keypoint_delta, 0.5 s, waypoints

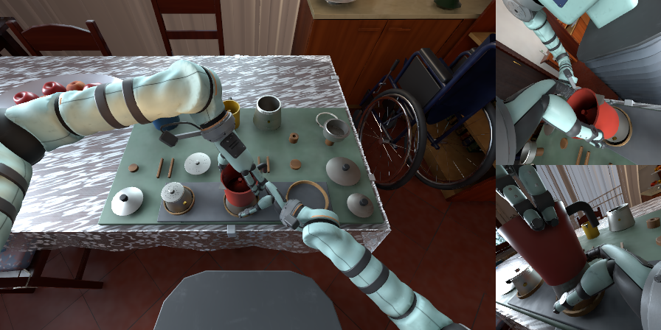R -14 504 216, -95 31 0, 0 0 100, 81, tips 13 -10 103, 18 87 105, 3 88 105. L -19 404 213, 0 100 -1, -79 1 61, 78, tips 18 4 104, 15 -88 104, 3 -85 106. Head 0 49. Camera 1318, 0 85 52, 100 0 0

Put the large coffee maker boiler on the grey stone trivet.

R523492500t501487493i500515491m500512494 L500480500511500491488501512t497491502i501511503m501502500
